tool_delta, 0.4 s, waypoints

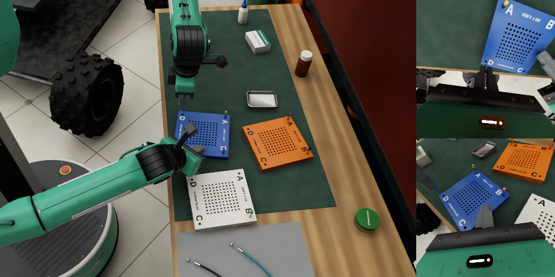R 13 864 617, 48 61 63, 79 0 -61, 0. L -37 824 752, -8 100 0, 2 1 -100, 5. Camera 1756, 3 80 60, 100 -4 0

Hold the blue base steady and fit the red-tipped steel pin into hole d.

R496500503500499500500 L500500510500499500495
